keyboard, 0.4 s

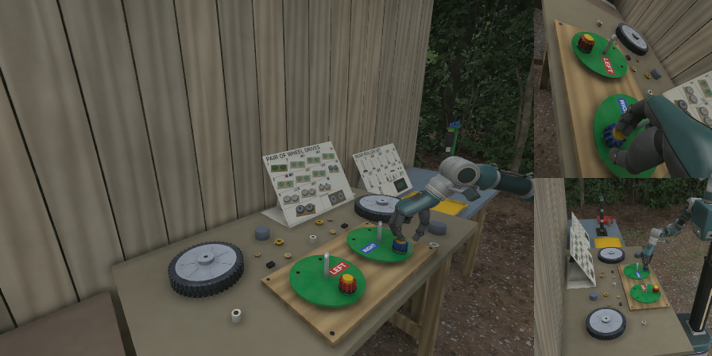R 388 414 665, -4 100 2, -99 -4 13, 25, tips 15 25 125, 23 65 124, 6 65 124, -10 40 66, -21 39 59. Base. Camera 501, -2 31 95, 100 5 0

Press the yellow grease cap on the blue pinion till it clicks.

> a25 r31 s1 z23 thumb 0 -5 0 index 1 12 0 middle 1 10 0
